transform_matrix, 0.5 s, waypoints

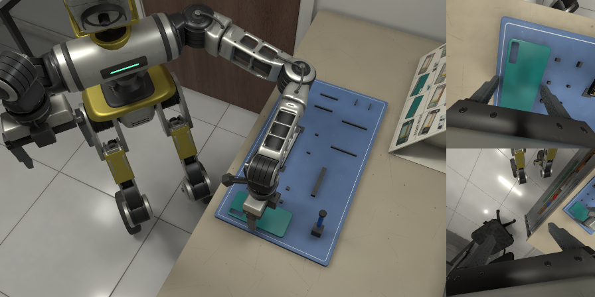R 359 -183 381, 0 0 -100, 0 100 0, 110. L 497 195 35, 0 0 -100, -62 79 0, 86. Base. Camera 910 -45 1059, -52 19 -83, 40 92 -4
right matrix: -1.000 0.000 0.002 0.359 0.000 1.000 -0.002 -0.183 -0.002 -0.002 -1.000 0.381; gripper: 0.110
left matrix: -0.785 -0.619 0.001 0.497 -0.619 0.785 -0.001 0.195 0.000 -0.001 -1.000 0.035; gripper: 0.086
base: 0.000 0.000 0.000

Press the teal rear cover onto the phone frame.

right matrix: -1.000 0.000 0.001 0.359 0.000 1.000 -0.002 -0.183 -0.001 -0.002 -1.000 0.381
left matrix: -0.782 -0.623 0.000 0.495 -0.623 0.782 -0.002 0.196 0.001 -0.001 -1.000 0.025
base: 0.000 0.000 -0.001
